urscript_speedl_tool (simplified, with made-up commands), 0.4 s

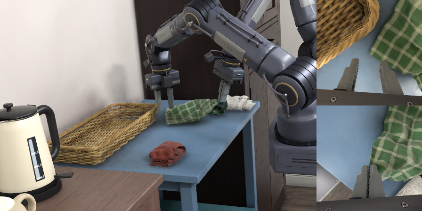R 176 470 1756, -26 96 11, -44 -22 87, 2. L -22 485 1771, 1 100 0, 89 -1 45, 33. Base. Camera 1337, -3 26 96, 100 10 0

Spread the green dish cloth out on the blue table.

right: speedl(in_tool([-0.024, -0.035, 0.028, -0.05, 0.04, 0.03]), a=5)
right: rq_move(243)
left: speedl(in_tool([0.030, 0.037, 0.011, 0.00, 0.00, 0.00]), a=5)
left: rq_move(178)
set_base([0.000, 0.000, 0.000])
